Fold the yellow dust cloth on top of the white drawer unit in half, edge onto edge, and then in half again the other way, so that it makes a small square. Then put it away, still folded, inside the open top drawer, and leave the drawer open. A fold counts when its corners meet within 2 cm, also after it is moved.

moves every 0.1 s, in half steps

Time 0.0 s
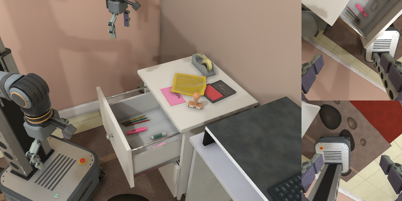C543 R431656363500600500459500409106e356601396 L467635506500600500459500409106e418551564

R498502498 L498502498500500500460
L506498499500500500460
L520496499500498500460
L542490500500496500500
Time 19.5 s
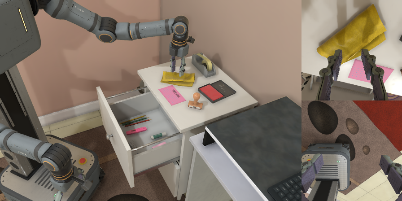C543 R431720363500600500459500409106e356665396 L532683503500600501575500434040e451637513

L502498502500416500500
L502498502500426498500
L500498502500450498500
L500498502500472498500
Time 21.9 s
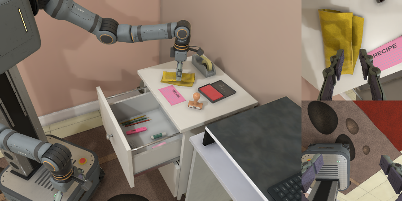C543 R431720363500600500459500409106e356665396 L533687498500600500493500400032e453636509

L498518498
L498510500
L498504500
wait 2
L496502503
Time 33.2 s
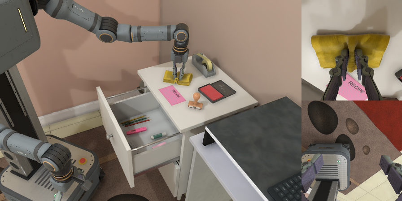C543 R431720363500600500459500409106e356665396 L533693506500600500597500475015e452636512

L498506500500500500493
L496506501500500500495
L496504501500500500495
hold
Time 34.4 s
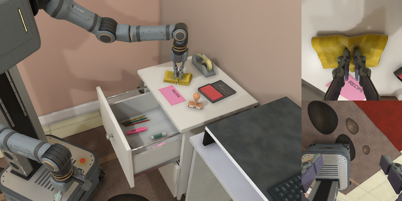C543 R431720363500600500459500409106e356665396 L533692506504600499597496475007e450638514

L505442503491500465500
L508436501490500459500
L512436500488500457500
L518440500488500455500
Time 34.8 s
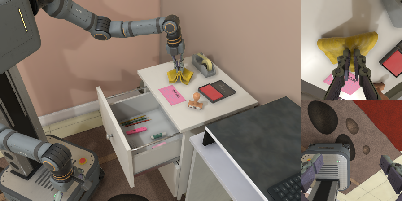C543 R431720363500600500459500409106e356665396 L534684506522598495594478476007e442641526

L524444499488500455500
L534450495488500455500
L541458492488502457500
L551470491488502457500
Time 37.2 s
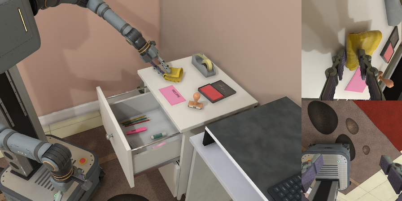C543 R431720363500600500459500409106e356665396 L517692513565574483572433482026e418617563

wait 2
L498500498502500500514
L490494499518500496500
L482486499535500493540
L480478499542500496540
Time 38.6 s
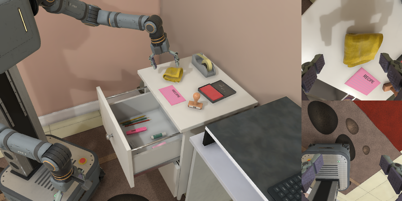C543 R431720363500600500459500409106e356665396 L520686513525597495594475476104e428635547

L550500481507498548500
L548502479510500541500
L538502481511500533500
L520500487509500519500
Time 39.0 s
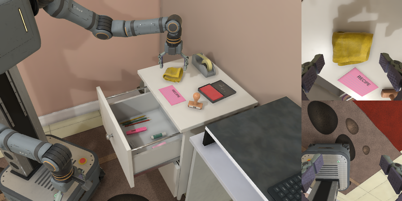C543 R431720363500600500459500409106e356665396 L528686510502600498597498475104e445639524

hold
hold
hold
hold
L500502500
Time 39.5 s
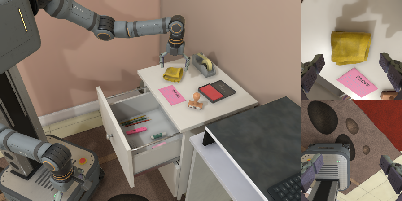C543 R431720363500600500459500409106e356665396 L528686510500600500597500475104e448638520

L500502500500500500500
L498500500
hold
L495504497
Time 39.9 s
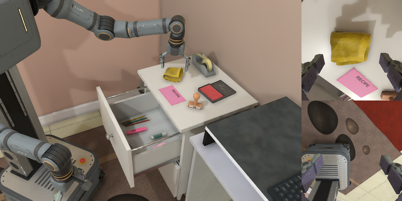C543 R431720363500600500459500409106e356665396 L528686510500600500597500475104e448638520

L492514489500498500500
L487526482
L485536478500496500500
L485542480
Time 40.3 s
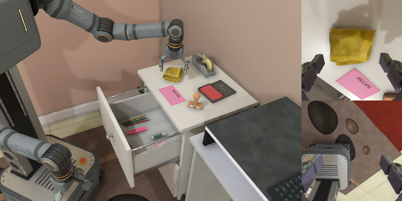C543 R431720363500600500459500409106e356665396 L527690507500600500597500477104e447640519

L490544487
L495544493
L495540497
L498526498500500500480
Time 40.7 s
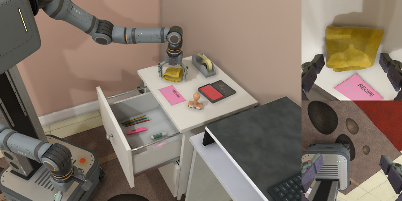C543 R431720363500600500459500409106e356665396 L526696506500600500597500477104e446642517

L498504500
L498488500500500498461
L498482500
L496486499500500500490
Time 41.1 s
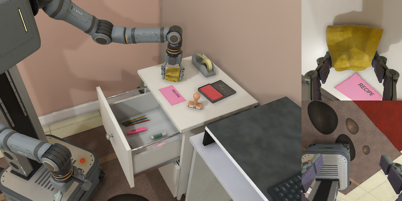C543 R431720363500600500459500409106e356665396 L526695506500600500597500477065e445642517

L498490498500500500490
L500494498500500500490
L500496500500500500490
L498498500500500500490
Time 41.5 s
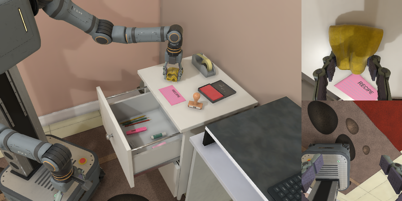C543 R431720363500600500459500409106e356665396 L526695506500600500597500477052e446642517

L498498500500500500490
L498500500500500500521
L498504500
L498508500500500500540
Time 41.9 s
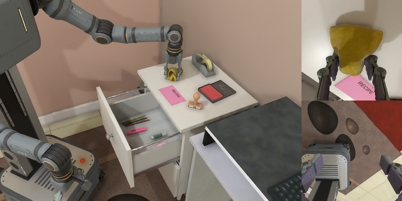C543 R431720363500600500459500409106e356665396 L526695506499600500597500477048e446641517

L498512498500500500540
L498510498500500500540
L498504498500500500536
L498490500
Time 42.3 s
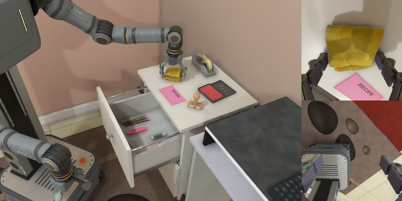C543 R431720363500600500459500409106e356665396 L526696506499600500597501477097e446642517

L496474501
L496460501500500498469
L498454500
L498452502500500500460
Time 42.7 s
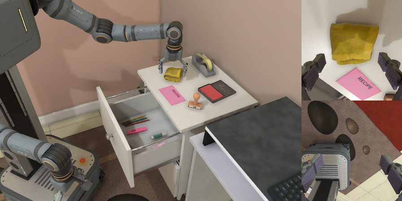C543 R431720363500600500459500409106e356665396 L526690506500600500597500477098e446641518

L501450508500500500460
L502454516500500500460
L505464524500500500460
L505476522500500500471
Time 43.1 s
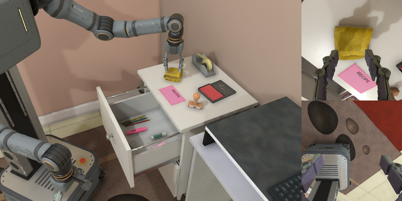C543 R431720363500600500459500409106e356665396 L527683509500600500597500477047e447639521

hold
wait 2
L498500500
hold
L496502501500500498495
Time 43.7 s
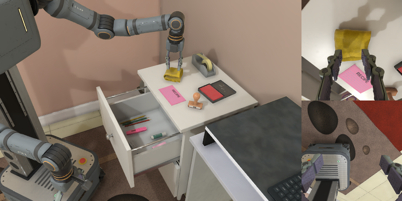C543 R431720363500600500459500409106e356665396 L528682510500600500597500477040e448638521

L488506504499500492500
L477512507498500482500
L463518513494502473500
L454522514491502467500
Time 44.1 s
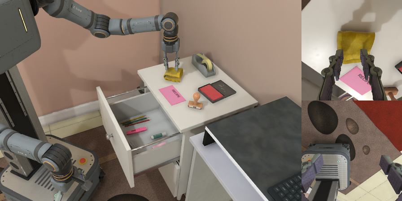C543 R431720363500600500459500409106e356665396 L524684512510599498597490477035e442640528

L457524510492504469500
L464526505493502477500
L478530499494502487500
L486532500
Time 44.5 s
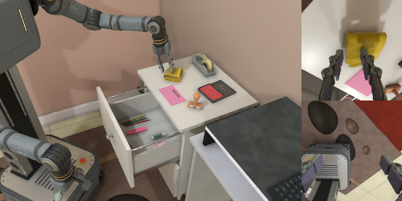C543 R431720363500600500459500409106e356665396 L519688513523597495594476476035e430638543

L494534499
L496530501
L496522501
hold
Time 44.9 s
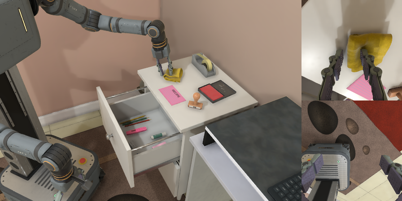C543 R431720363500600500459500409106e356665396 L519692513523597494594476476035e428640543

hold
L498502498500500500489
hold
hold
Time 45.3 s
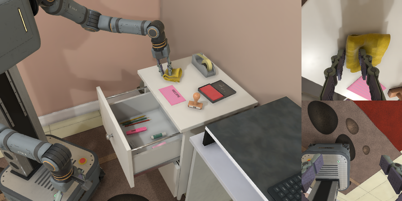C543 R431720363500600500459500409106e356665396 L519693513523597494594476476024e428640543

hold
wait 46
L498502500502500500490
L498502500502500500490
L500502500500500500490
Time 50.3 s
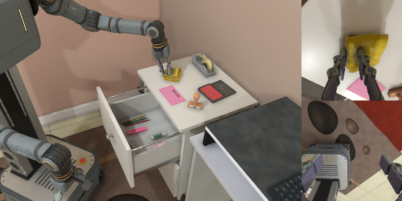C543 R431720363500600500459500409106e356665396 L519692513524597494594476476017e428640543

L504500497500500500490
L506500497500500500493
L506500497500500500494
L504500497500500500495
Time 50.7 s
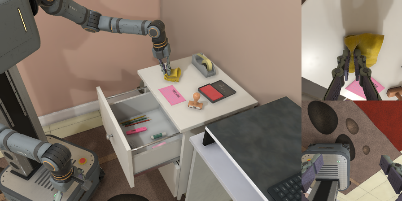C543 R431720363500600500459500409106e356665396 L520692512524597494594476476008e429640542

hold
hold
hold
L500488500497500490500
L500474502495500480500
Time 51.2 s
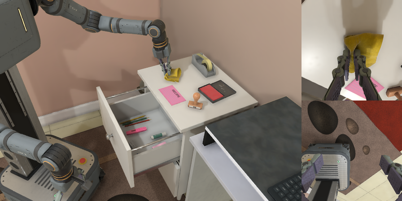C543 R431720363500600500459500409106e356665396 L520691512524597494594475476007e429640542

L504460501494496471500
L506454499493490467500
L510458497495478464500
L512466496499464466500
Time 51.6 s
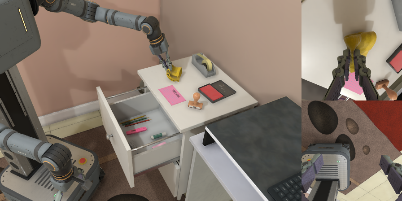C543 R431720363500600500459500409106e356665396 L521685513541591493589459482007e425631553

L516474498501454465500
L520478497503450465500
L520480499503448463500
L520480499503448463500
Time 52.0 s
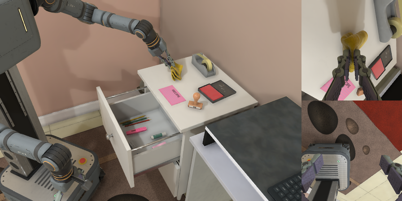C543 R431720363500600500459500409106e356665396 L524681513557582507582442504007e422636551

L516482502503448463500
L514486500503450465500
L506494497505458465500
L493508493508470467500
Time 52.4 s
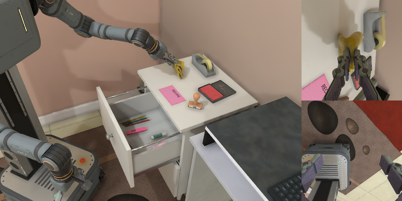C543 R431720363500600500459500409106e356665396 L527678513568569526565428523007e419648539

L476524487510482468500
L461538481510492472500
L453544478
L450546477505500489500
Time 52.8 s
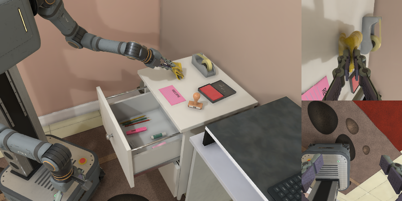C543 R431720363500600500459500409106e356665396 L523683510575557534551418524006e409656531

L453542478
L455540480
L459534483
L466528487
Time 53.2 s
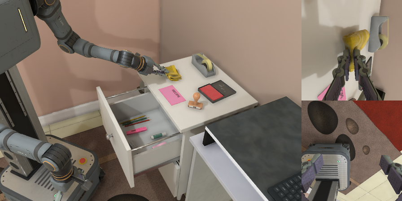C543 R431720363500600500459500409106e356665396 L515690507576555535550416523006e401659526

L479518491
hold
hold
L498502500
